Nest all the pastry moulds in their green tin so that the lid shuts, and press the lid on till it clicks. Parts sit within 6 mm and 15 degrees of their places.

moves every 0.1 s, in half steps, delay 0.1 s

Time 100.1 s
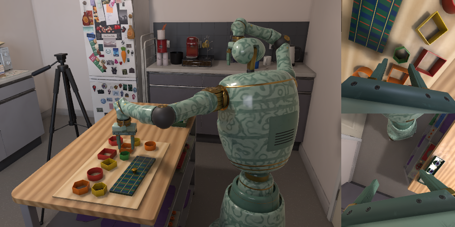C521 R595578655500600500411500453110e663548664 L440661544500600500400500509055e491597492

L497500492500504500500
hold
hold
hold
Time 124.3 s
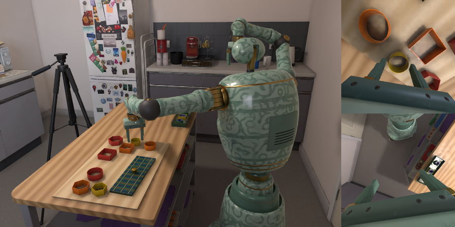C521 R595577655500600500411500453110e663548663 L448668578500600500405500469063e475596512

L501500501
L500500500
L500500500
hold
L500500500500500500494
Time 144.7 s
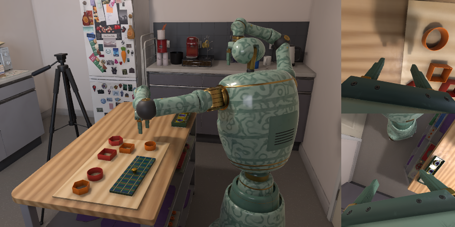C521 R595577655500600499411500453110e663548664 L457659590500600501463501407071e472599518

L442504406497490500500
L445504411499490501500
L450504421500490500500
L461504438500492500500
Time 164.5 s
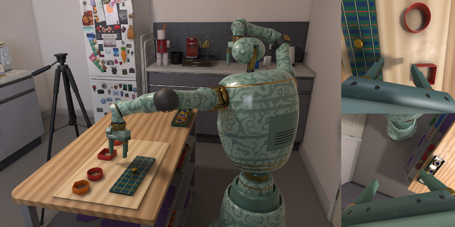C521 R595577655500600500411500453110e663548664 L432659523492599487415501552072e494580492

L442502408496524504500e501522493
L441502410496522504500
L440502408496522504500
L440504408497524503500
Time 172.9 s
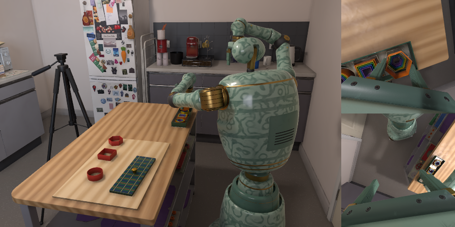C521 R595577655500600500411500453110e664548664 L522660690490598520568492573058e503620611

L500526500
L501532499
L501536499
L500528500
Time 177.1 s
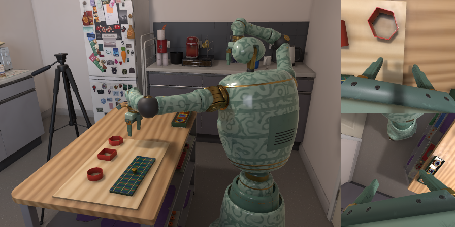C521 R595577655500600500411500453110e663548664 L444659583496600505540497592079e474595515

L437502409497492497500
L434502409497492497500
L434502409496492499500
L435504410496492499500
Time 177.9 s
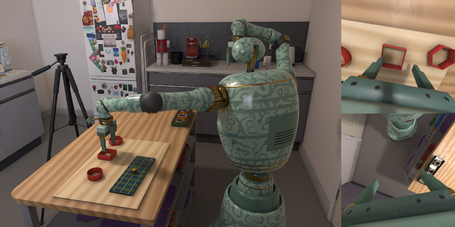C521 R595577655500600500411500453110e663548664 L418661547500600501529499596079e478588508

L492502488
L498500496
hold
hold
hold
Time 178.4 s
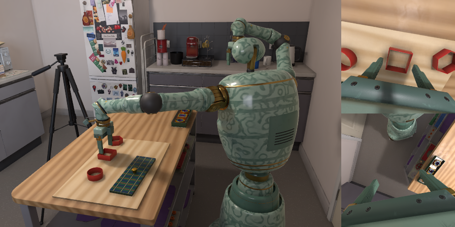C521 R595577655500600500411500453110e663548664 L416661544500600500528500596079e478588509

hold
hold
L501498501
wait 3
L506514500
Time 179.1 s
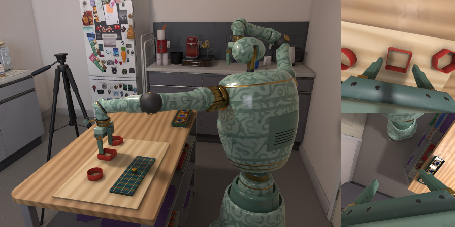C521 R595577655500600500411500453110e663548664 L416661544500600500528500596079e478588509

L511528499
L508534500
L501532499
L500520500
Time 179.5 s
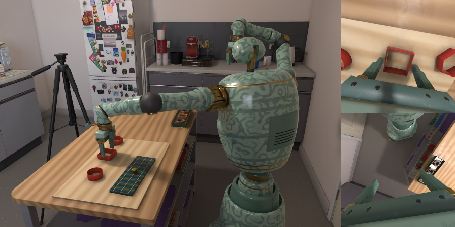C521 R595577655500600500411500453110e663548664 L417667544500600500528500596079e477589509

L500508500501500501485
hold
hold
L500502500
L500502500500500500495
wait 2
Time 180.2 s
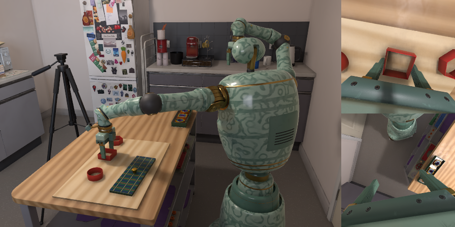C521 R595577655500600500411500453110e663548664 L417669544500600500528500596068e477590509

L500468500
L503438503
L518444519
L535468539501498499500
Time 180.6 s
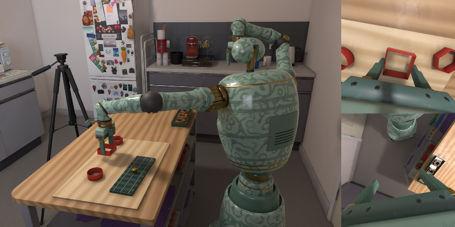C521 R595577655500600500411500453110e663548664 L418661545499600500528500596068e478587508

L549482560
L561486576
L567490581499500499500
L568494583499498499500e489518512
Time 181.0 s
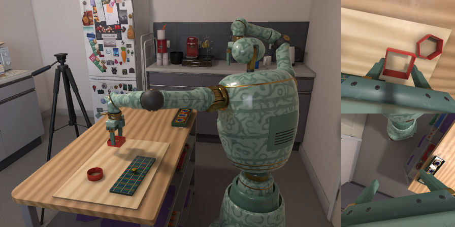C521 R595577655500600500411500453110e663548663 L429657559499600500527500596068e479585507

L568496583501498499500
L567496584
L568498583
L567498581
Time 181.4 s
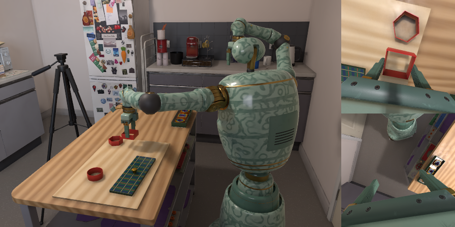C521 R595577655500600500411500453110e663548663 L444656578500600500526500597068e476589511

L567496581500498500500
L566498583
L566498583
L567500581501498499500
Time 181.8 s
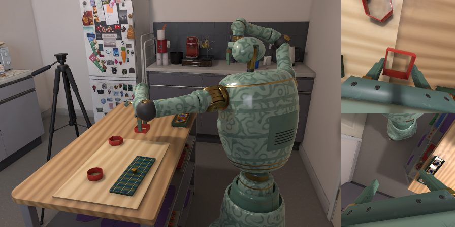C521 R595577655500600500411500453110e663548663 L459656596500600500525500597068e471601522

L567500581e488548580
L568500583e491536588
L568500583
L567500581500498500500
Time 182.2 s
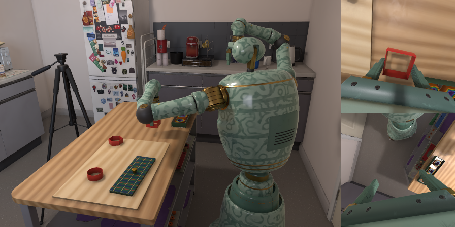C521 R595577655500600500411500453110e663548663 L475656616500600500524500597068e468614545

L567500581
L566500583
L566502583503498500500
L567502581
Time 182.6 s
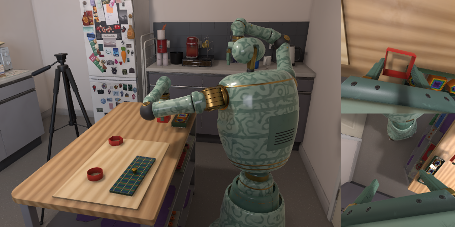C521 R595577655500600500411500453110e663548663 L488656632500600499523501597068e469617561

L567502581
L567502581
L566504583e547510588
L564504581501498499500e553512585
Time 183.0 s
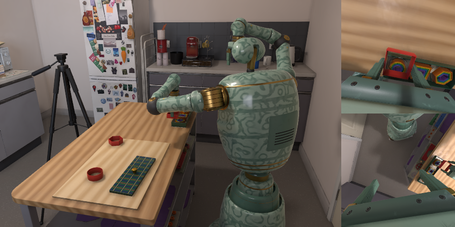C521 R595577655500600500411500453110e663548663 L503657650500600500523501597068e476618581

L561506573
L552506562
L535504545
L520504526503498500500
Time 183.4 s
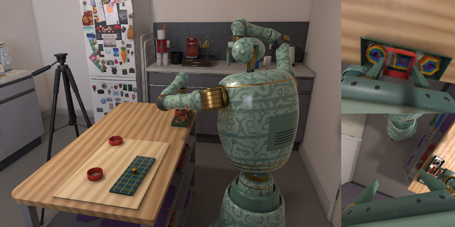C521 R595577656500600500411500453110e663548663 L515658665500600499522501598068e487619598

L508502509
L501500501
hold
hold
L501510501500502500500
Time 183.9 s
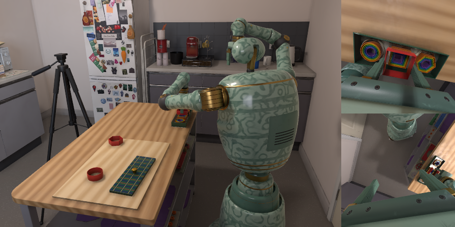C521 R595577655500600500411500453110e663548663 L517658668500600500521500598068e490619601

L500522503500504500500
L500526503
L500526500
L500522497
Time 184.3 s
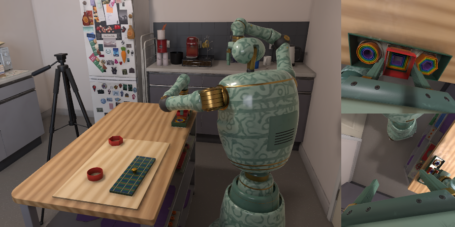C521 R595577656500600500411500453110e663548664 L517662668500600500523500597068e491622601

L501520496
L500520497
L499520499
L501518499
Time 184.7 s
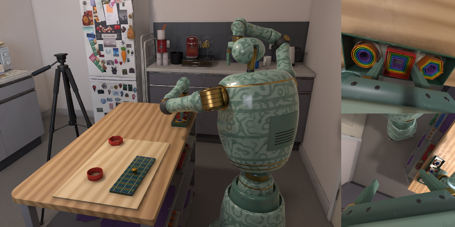C521 R595577655500600500411500453110e663548664 L517668668500600500523500597068e492626600

L501512499
hold
hold
hold
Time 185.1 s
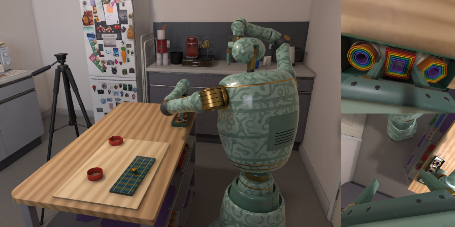C521 R595577655500600500411500453110e663548663 L517670668500600500523500597068e493627600

L500504500500502500510
L500504500500502500506
hold
hold
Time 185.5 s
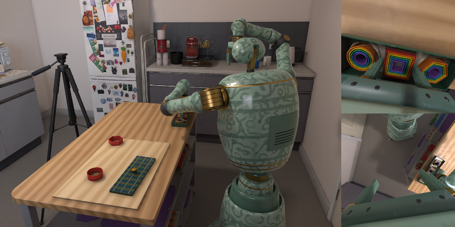C521 R595577655500600500411500453110e663548664 L517670668500600500524500597074e493627600

L500484497
L500458497
L494450486501496501500
L481466464500492500500
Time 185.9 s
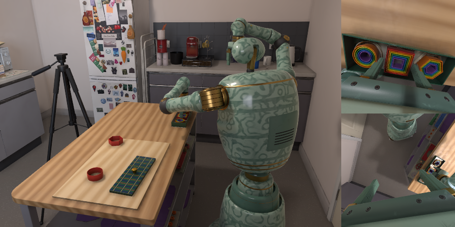C521 R595577656500600500411500453110e663548664 L517665667500600500523500597074e492624600

L464482441500488500505e455494449
L452490422500488500500
L447492410499488499500
L445494405499488499500
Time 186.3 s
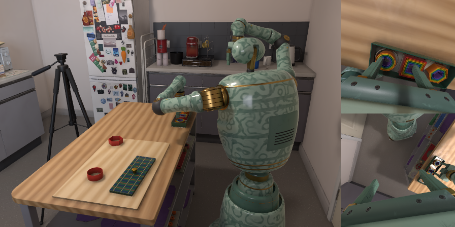C521 R595577655500600499411500453110e663548664 L508661654499600501515499599079e482622590

L444496407499488499500
L445496405499488499500
L444496407499488499500
L444498407497488500500e477488396
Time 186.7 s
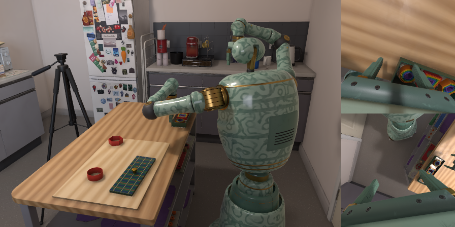C521 R595577655500600499411500453110e663548664 L496660634500600501506499600079e472619569

L445498405497488500500
L445498405499488499500
L444496407499488499500
L442496406499488501500
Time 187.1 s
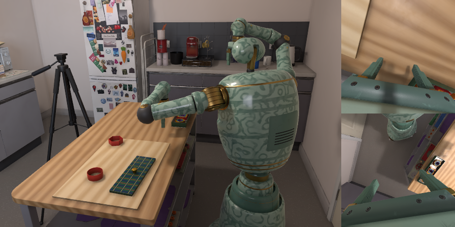C521 R595577655500600499411500453110e663548664 L482659611500600501496499600079e468612539

L444498407499488501500
L445498408499488499500
L445498408499488499500
L442498408500488500500
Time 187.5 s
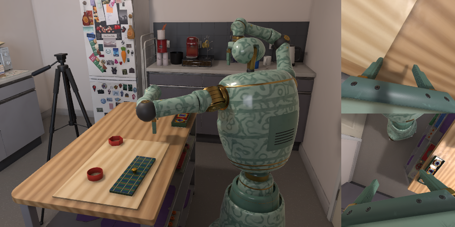C521 R595577655500600499411500453110e663548664 L471659593500600500488500599079e471602523

L444498407500488500500
L445498408500488500500
L445500408500486500500
L445500408500486500500
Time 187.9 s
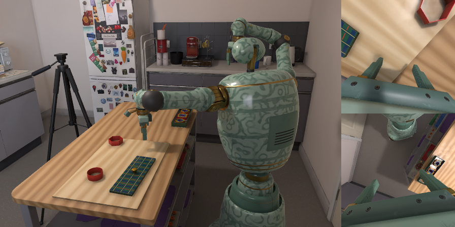C521 R595577655500600499411500454110e663548664 L458659573500600501478499598079e479585507

L445500408500488500500
L444500410500488500500
L444500410499488501500e524490476
L445500408499488501500e520498478
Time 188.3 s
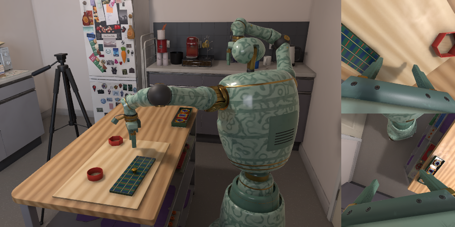C521 R595577655500600500411500453110e663548664 L446660553500600501469499595079e487577500

L445502408499488499500
L445502408499488499500
L444504410499488501500
L444502410499488501500
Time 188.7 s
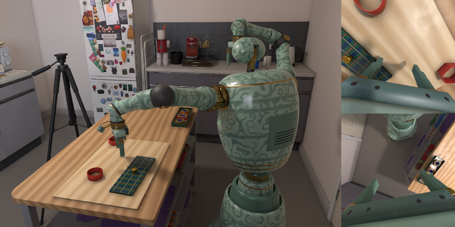C521 R595577655500600500411500453110e664548664 L434660533501600501461500592079e490577496

L445502408499488501500
L445504408499488501500
L447506415499488501500
L452506425500488500500
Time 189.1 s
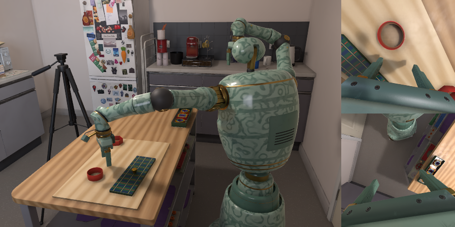C521 R595577655500600500411500453110e664548664 L421661513500600501452500588079e489581496

L464504441499488501500
L478504462499492501500
L488502481499496501500
hold
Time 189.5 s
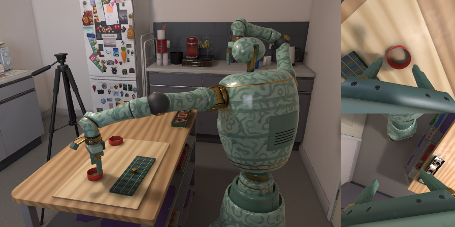C521 R595577655500600500411500453110e664548664 L414662502500600501446500584079e485586499

L499500499
hold
hold
L497508500
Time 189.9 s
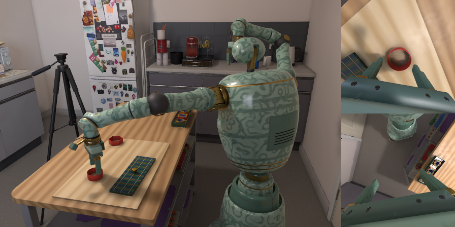C521 R595577655500600500411500453110e663548664 L414662501500600500446500584079e484587500

L493516499
L496526499
L500532500
L500520500
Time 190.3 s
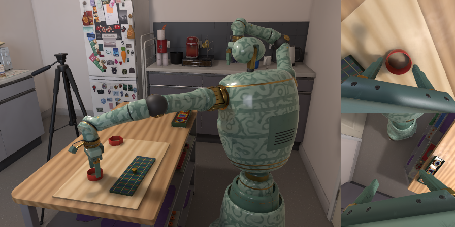C521 R595577655500600500411500453110e663548664 L413667501500600500446500584079e483589501

L500506500500500500483
L501502499
L501502499
hold
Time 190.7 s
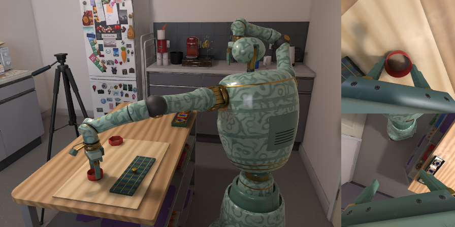C521 R595577655500600500411500454110e663548664 L413669501500600500446500584066e482590502

hold
L501468499
L503438503
L517444520
L532468545
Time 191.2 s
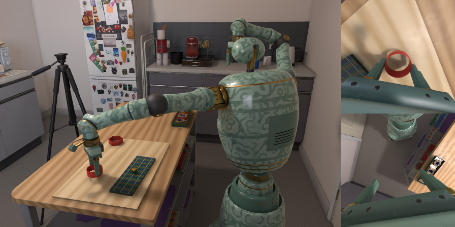C521 R595577655500600500411500453110e663548664 L413662501500600500446500584066e484587500

L546482568
L557486586
L563490591
L565494593
